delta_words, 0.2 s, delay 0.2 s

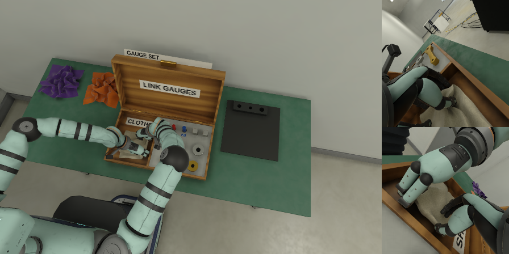R -231 1070 351, 0 100 0, -98 0 19, 25, tips 13 20 104, 18 58 106, 4 58 105. L -248 1070 270, 0 100 0, -98 0 19, 25, tips 12 -20 104, 18 -58 105, 3 -58 105. Base. Camera 1107, 0 93 36, 100 0 0

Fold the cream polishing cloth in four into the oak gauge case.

R right 5 up 7 near 1 open 1t500500500i500500500m500500500 L right 4 up 6 near 1 tipaway 0 close 1t500500500i500500500m500500500 B500500500
